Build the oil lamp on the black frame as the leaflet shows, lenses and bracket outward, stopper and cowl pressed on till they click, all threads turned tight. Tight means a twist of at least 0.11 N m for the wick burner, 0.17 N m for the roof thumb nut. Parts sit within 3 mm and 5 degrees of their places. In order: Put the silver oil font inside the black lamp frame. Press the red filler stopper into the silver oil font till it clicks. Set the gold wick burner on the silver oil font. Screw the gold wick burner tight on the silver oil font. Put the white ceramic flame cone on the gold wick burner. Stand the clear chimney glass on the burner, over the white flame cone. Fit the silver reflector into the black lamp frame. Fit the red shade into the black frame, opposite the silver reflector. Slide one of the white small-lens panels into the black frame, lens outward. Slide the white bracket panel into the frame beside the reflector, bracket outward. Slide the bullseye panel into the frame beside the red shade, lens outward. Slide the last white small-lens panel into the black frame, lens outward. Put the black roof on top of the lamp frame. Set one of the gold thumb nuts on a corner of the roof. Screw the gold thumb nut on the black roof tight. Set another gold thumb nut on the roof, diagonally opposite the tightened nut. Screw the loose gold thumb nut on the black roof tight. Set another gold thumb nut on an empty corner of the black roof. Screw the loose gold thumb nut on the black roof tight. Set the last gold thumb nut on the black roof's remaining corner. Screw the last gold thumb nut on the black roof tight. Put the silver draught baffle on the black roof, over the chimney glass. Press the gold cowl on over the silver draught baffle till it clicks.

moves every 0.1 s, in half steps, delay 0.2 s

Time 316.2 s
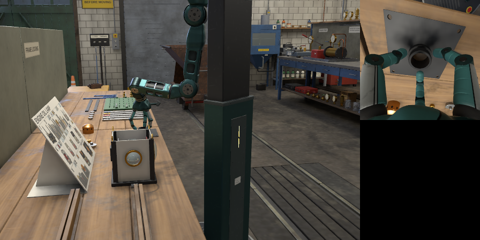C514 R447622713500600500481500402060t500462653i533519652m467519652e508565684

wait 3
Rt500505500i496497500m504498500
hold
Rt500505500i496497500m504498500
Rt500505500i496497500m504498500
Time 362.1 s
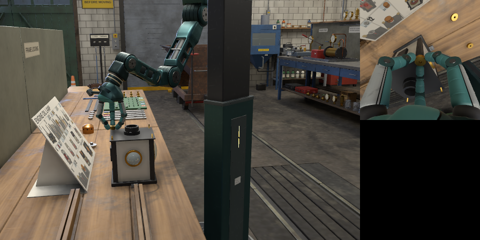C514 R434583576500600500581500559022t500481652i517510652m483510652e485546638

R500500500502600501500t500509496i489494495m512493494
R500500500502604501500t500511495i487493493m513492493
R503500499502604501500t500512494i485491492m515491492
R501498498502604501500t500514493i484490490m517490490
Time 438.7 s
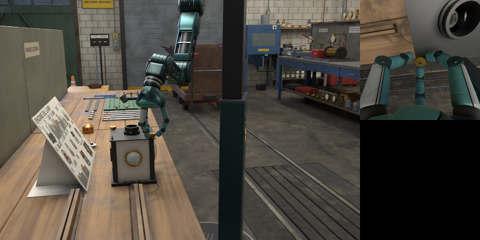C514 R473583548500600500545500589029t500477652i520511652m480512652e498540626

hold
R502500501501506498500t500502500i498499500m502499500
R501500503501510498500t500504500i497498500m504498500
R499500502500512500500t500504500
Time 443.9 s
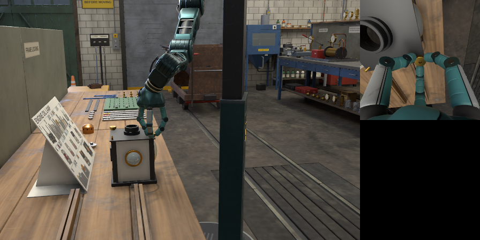C514 R473583549500600500583501445019t500483652i515509652m484509652e499517603

R498498499501490498500t500499500i501500500m499500500
R500500500500486500500t500499500i501501500
R500500500498478499500t500498500i501501500m498501500
R500500500498446499500t500497500i501501499m498501500
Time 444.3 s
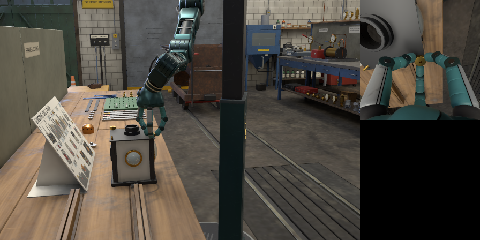C514 R473583548500600501587500450023t500481652i518510653m483510652e500518604

R500500500500412500500t500497500i502501499m497502500
R502502501500398500500i502501499m498501500
R501500503500396500500i501501500
R499500502500396500500t500499500
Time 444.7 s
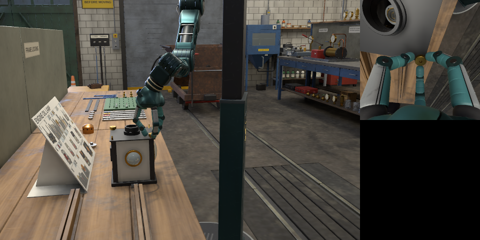C514 R473583548501600501600499505028t500478652i519511652m480511652e501530614

R499502502498396499500
R499502502498396499500t500499500
R499500502498404499500
R498498499497440501500
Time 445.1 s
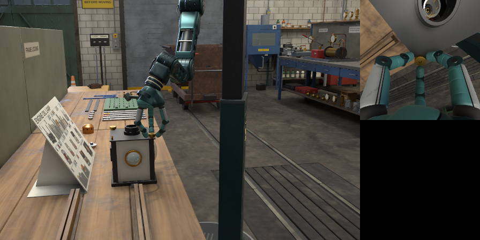C514 R473583548500600501566499575029t500477652i520512652m480512652e500539624

hold
Rm499500500
R500500500501500498500
hold
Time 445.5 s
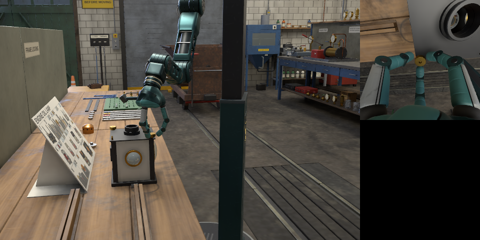C514 R473583548500600500544500590030t500477652i520512652m480512652e498540626

R499500502
Rt500502500i498499500m502499500
R501500503500504500500t500505500i496498500m504497500
R502500501500508500500
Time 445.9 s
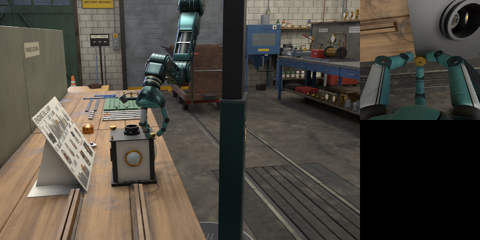C514 R473583548500600500544500590029t500477652i520511652m480512652e498540626

R500502500500514500500t500502499i497498499m503498499
R500500500500524500500t500507497i491495496m509495496
R500500500502554501500t500510495i487492493m514492492
R500500500502586501500m513492493
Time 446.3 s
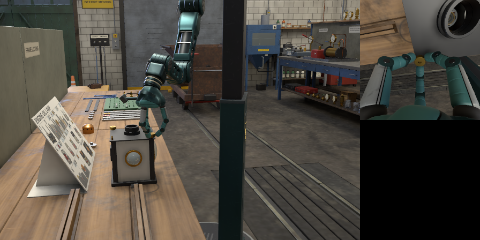C514 R473583549501600500559499581020t500481652i515509651m484509652e499540626

R500500500500600500500t500510496m513492493
R500500500499604502500t500511495i487492493m515491492
R500498500501604503500t500512494i485491491m517490490
R501498498502606501500t500513494i484491491
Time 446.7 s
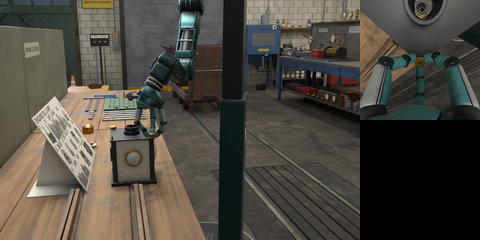C514 R473584549501600500596500529019t500482651i515509651m484509652e502534618

R501500498500606500500
R498498499500598500500m517490490
R498498499500560500500
R498498499
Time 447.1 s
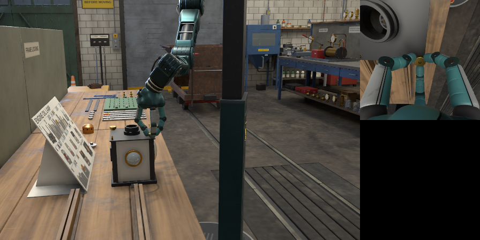C514 R473584549500600500588500453018t500483651i515509651m484509651e500520605

R498498499500502500500
hold
hold
R498498499498496499500t500509496i487493493m513492493
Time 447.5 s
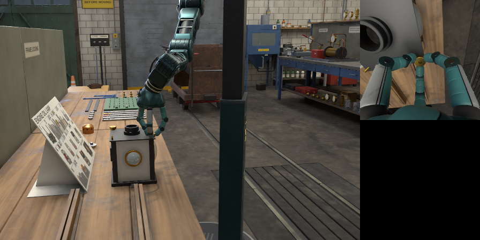C514 R473584549499600501583501445018t500483651i515509651m484509651e499516603

R498498499498492499500t500503499i496497498m505497498
R498498499500486500500t500499500i501500500m499500500
R500498500500476500500t500499500m499501500
R500500500498444499500t500498500i501501500m499501500
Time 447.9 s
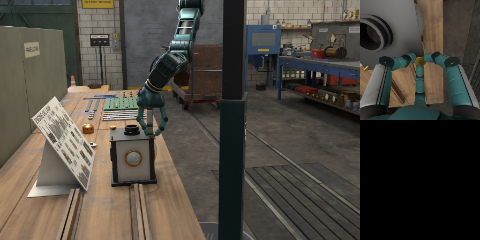C514 R473583549500600501586501450021t500482652i516509652m483510652e500518604

R500502500499412497500t500498500m498501500
R499502502500398500500i501500499
R499500502500396500500
R499500502500396500500
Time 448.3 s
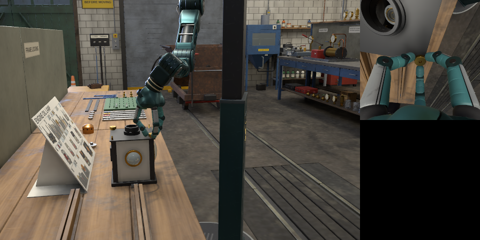C514 R473583548500600501599500514025t500479652i518510652m481511652e502530614

R500500500498394499500t500499500i501501501
R499500502498394499500t500498500i502501501m499501500
R499500502498404499500
R498500499497442501500
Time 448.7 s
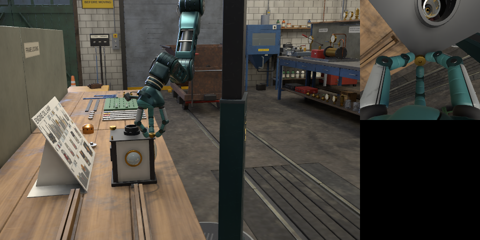C514 R473583548500600501566499575027t500478652i519511652m481511652e500539624

R498500499497480501500
R500500500500496500500
Rt500499500
hold
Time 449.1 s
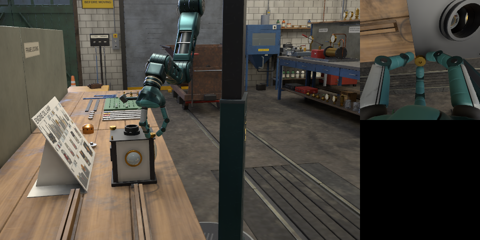C514 R473583548500600500544500590029t500477652i520511652m480512652e498540626

Rt500502500i498499500m502499500
R499500502501504498500t500504500i496498500m503498500
R501502503501510498500
R500500500500514500500i499500500m501499500
R500500500500522500500t500502499i496498498m505497498
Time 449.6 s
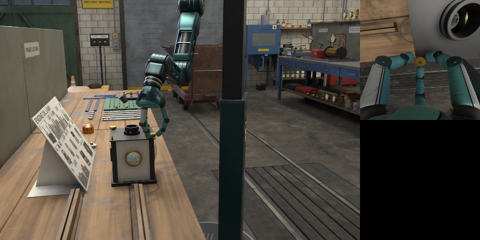C514 R473583548500600500546500589025t500479652i518510652m482511652e498540626

R502500501500554500500t500506497i490495495m510494495
R502500501502586501500t500507497i490494495m511494495
R500500500502602501500t500508496i489494494m511493494
R501500498502604501500t500509496i488493494m513492493
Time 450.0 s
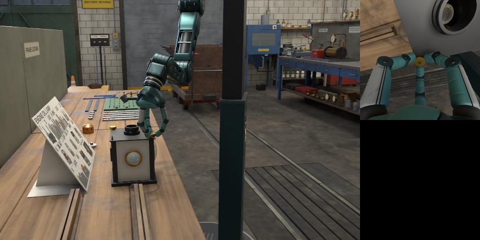C514 R473584549501600500578499563020t500481651i515509651m484509651e500538623

R501498498499604502500t500511495i487492492m515491492
R498498499499604502500t500512495i485491492m516491491
R498498499502604501500i485491491
R498498499502598501500
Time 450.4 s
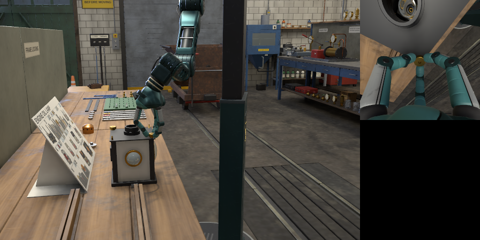C514 R473584549500600500600500499019t500482651i515509651m484509651e501528612

R498498499500562500500
hold
hold
hold
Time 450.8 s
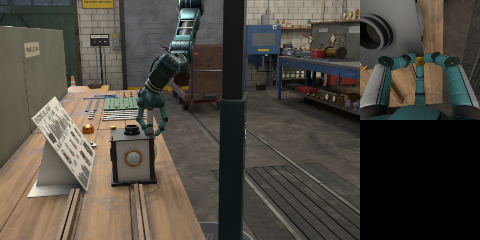C514 R473584549500600500584501445019t500482651i515509651m484509651e499517603

R498498499500496500500t500506497i492495496m508495496
R498498499500492500500t500499500i499500500m501500500
R498498499499486497500i501500500m499500500
R500498500499476497500t500499500i501501500m499501500
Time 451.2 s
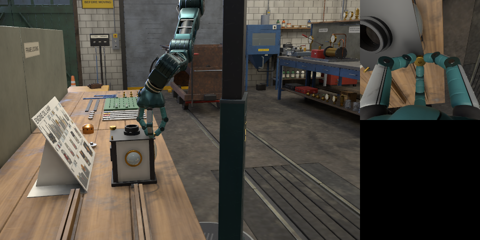C514 R473584549499600501584501446019t500482651i515509651m484509651e500517603

R500500500498444499500t500499500m499501500
R500502500498412499500
R501502503500398500500t500499500
R499500502500394500500i500500499
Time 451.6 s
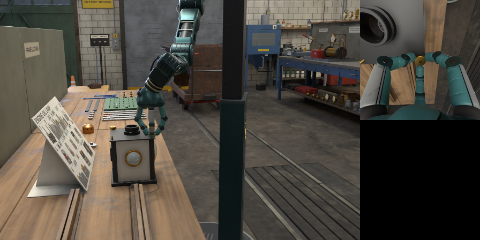C514 R473583548501600500599499485024t500480651i518510652m482510652e501527611

R499500502500396500500i500500499
R499500502498396499500
R499500502498396499500i501501500m499500500
R500500500498404499500t500499500i502501501m498501500
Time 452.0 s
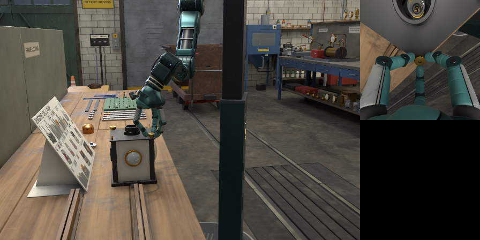C514 R473583549501600501580499560024t500479651i517510651m482510652e501537622

R498500499497440501500
R498500499499478502500t500498501
R500500500500496500500i501501501
Rt500498501
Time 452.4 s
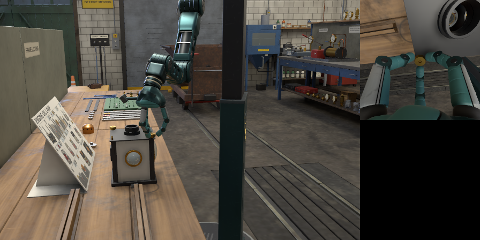C514 R473583548499600500544500590027t500478652i519511652m480511652e498540626

Rt500502501i499499501m501499501
R499502502501504498500t500505500i496498500m503498501
R501502503501510498500
R499500502500514500500t500503499i496498499m503498499
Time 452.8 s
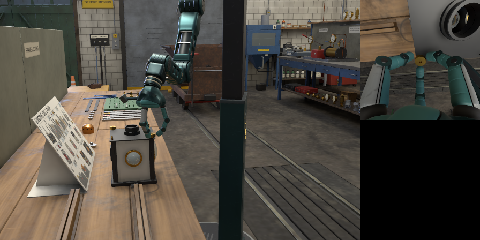C514 R473583548500600500544500590028t500478653i519511653m481511652e498540626

R500500500500522500500t500508497i491495496m509495495
R502500501502554501500t500512494i485491492m515491491
R502500501502586501500t500511495i487492493m514492493
R502498501500602500500t500509496i490494495m511494495
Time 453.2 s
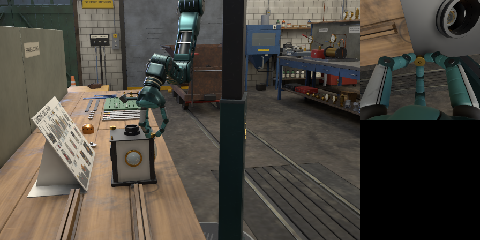C514 R473584549501600501565499576019t500482652i515509652m484509652e500539625

R502498501500606500500t500510495i488493493m513493493
R501498498502606501500t500512494i486492492m514491492
R501498498502604501500m515491492
R501498498502604501500t500513494i485491491m516491491
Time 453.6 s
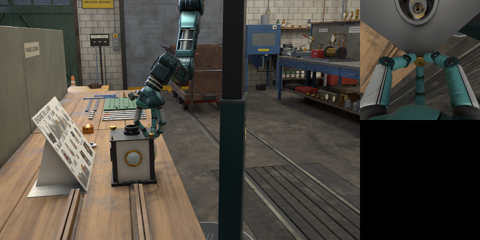C514 R473584549501600500598499518019t500482652i515509652m484509652e501531615

R500498500502598501500i484491491m516490491
R500496500502560501500m516490491
R498496499502522501500
hold
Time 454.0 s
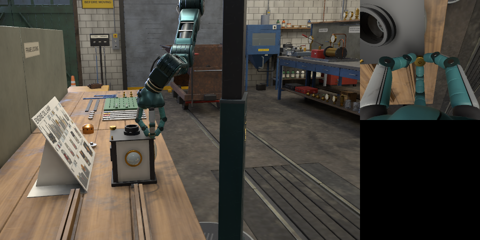C514 R473584549500600500586500448018t500483652i515509652m484509652e499518604

Rt500511495i486492492m514492493
R500498500498498499500t500509496i489493494m511493494
R500498500498494499500t500503499i496498498m504498498
R498498499500492500500t500499500i501500500m499500500
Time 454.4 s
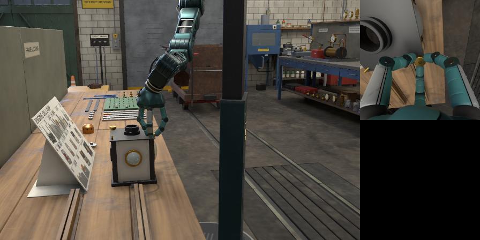C514 R473584549500600501583500445019t500482652i515509652m484509652e499517603

R500498500500488500500
R500498500500478500500t500498500i501501500m499501500
R500500500501446498500t500498500m498501500
R500502500501412498500t500497499i502501499
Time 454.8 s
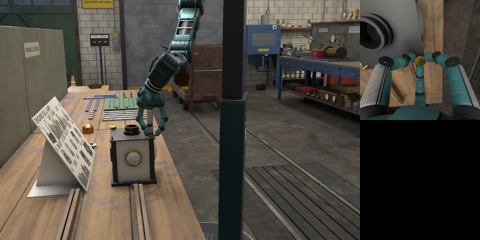C514 R473583548500600500588500452022t500481652i517510652m483510652e500520605

R501502503500398500500t500498499
R501500503497396501500t500499500
R498500504498396499500
R498500504500394500500t500499501i501501501m499501500
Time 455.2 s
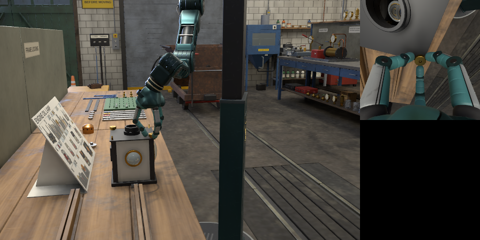C514 R473583548501600501599499514027t500478651i519511652m481511652e502533617

R499500502500396500500
R498500499498404499500
R498500499497440501500t500499500
hold
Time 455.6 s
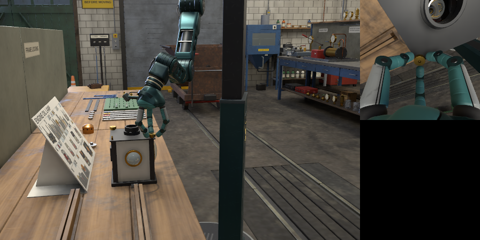C514 R473583549500600501559499580029t500477652i520512652m480511652e499539625

R499500502500496500500
R500500500m499500500
hold
Rt500503500i498499500m502499500
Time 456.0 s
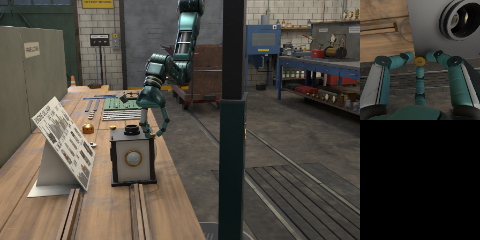C514 R473583548500600500544500590030t500476652i520512652m480512652e498540626

R499500502501504498500t500505500i496498500m504498500
R500500500501510498500i496498500
R500500500500514500500t500501499i498499499m501499499
R502500501500522500500t500505498i493496497m507496497
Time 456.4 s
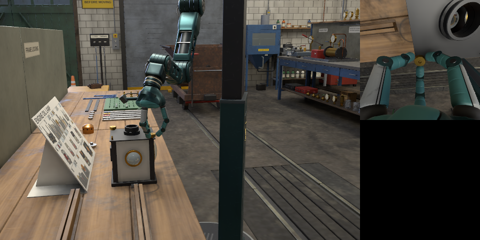C514 R473583548501600500547499588023t500480652i517510653m482510652e498540626

R502500501500554500500t500508497i490494495m510494495
R500500500500588500500t500507497i492495496m509495496
R500500500502602501500t500507496i491495495m509495495
R500500500502604501500t500509496i489494494m511493494
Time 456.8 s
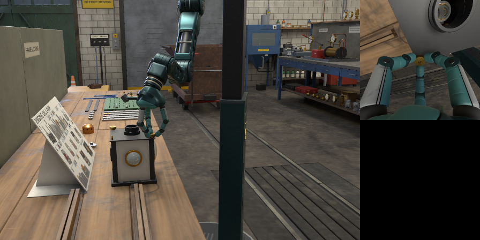C514 R473584549501600500578499563020t500482652i515509651m484509651e500538623

R501500498502604501500t500510496i487493493m513492493
R501498498502604501500t500511495i486492492m515491492
R501498498500606500500t500513494i484491491m516490491
R500498500499598502500
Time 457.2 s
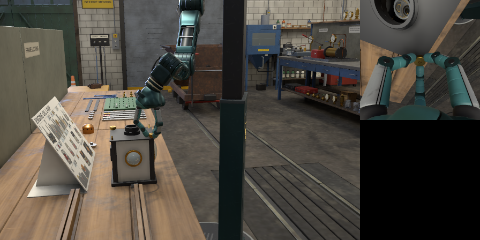C514 R473584549501600500599499489019t500482651i515509651m484509651e501528611

R500498500502560501500
R500498500502520501500
hold
hold
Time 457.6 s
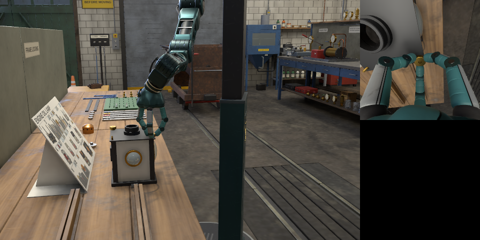C514 R473584549500600501584500445018t500482651i515509651m485509651e499517603

R500498500501496498500t500506497i492495496m508495496
R498498499501492498500t500499500i500500501m501500500
R499498502498488499500i501500500m499500500
R499498502497478501500t500499500i501501500m499501500
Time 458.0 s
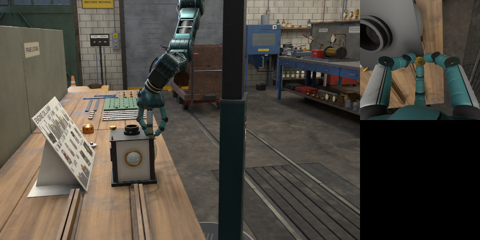C514 R473584548501600501585500448020t500481651i516509652m484509651e499517603

R500500500500444500500t500498500i501501499m498501500
R500502500500412500500
R501502503500400500500
R501500503498396499500
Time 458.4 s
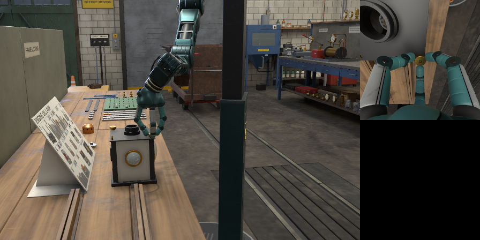C514 R473584548501600500599499485025t500479652i518510652m482510652e501527611

R499500502498396499500t500499500i501501500
R499500502499396502500m499501500
R497500501499396502500t500498501i502501501
R497500501498404499500m498501501
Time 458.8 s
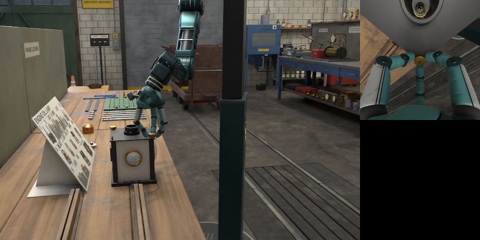C514 R473583549500600501573499568027t500478652i519511652m481511652e501537622

R498500499498440499500
hold
hold
R501500503500500500500
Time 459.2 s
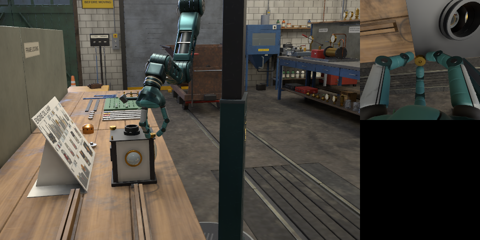C514 R473583548500600500544500590030t500477653i520511652m480512653e498540626

hold
hold
hold
hold
R500500500500504500500t500505500i496498500m505497500
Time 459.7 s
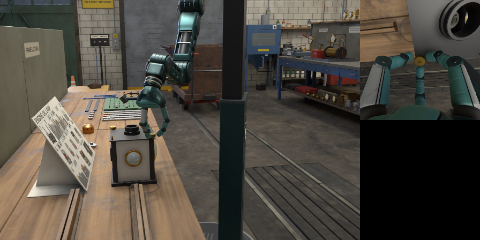C514 R473583549500600500544500590030t500477653i520511652m480512653e498540626

R501500498500508500500t500504498i495497498m505497498
R501500498500512500500t500502500i499499500m502499500
R500500500500522500500t500502499i498499499m502499499
R500500500501556498500t500506498i493496497m508495496
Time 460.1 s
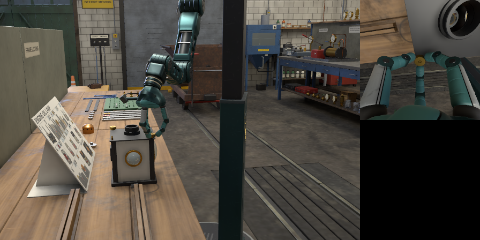C514 R473584548500600500549500587023t500480652i517510652m483510652e499540626

R500500500501588498500t500508497i490494495m511494495
R500500500502600501500i492495496m509495496
R500500500502604501500t500508497i491495496m510494495
R500500500502606501500t500509496i489494495m512493494
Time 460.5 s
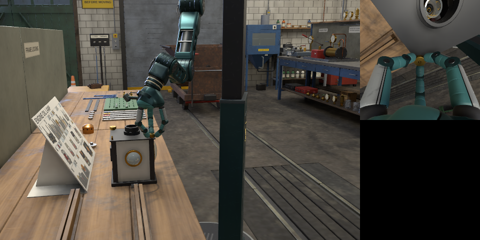C514 R473584549501600500593499538020t500482652i515509651m484509652e501536621

R500500500502604501500t500511495i487493493m514492493
R500498500502602501500t500512495i486491492m515491492
R500498500502596501500t500513494i484491491m517490491
R498498499501562503500
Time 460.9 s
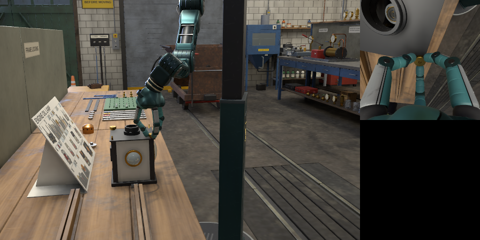C514 R473584549501600500595499470019t500482651i515509651m484509652e501524608

hold
R499498502
Rt500511495i486492493m514492493
Rt500509496i489494494m511493494
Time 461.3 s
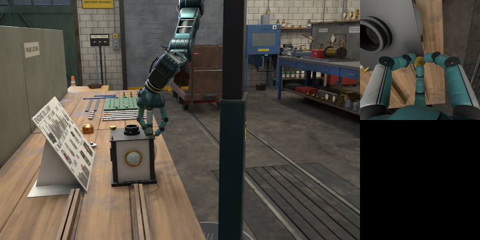C514 R473584549500600501583501445019t500482652i515509651m485509652e499516603

Rt500507497i491495496m510494495
R498498499498496499500t500502499i497498499m503498499
R498500499498492499500t500499500i500500499m499500500
R500500500500488500500t500499500i501500500
R500500500500478500500t500498500i501500500m498501500
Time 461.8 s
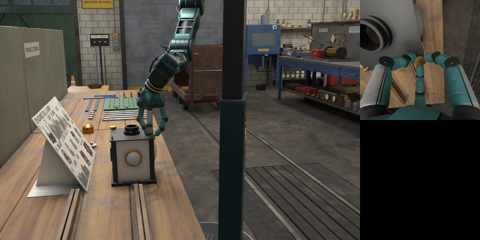C514 R473584548500600500585500447020t500481652i516509652m484509652e499518604

R500500500500444500500t500498500i501501500m498501500
R500502500500412500500
R501502503500398500500i501500499
R501500503498396499500
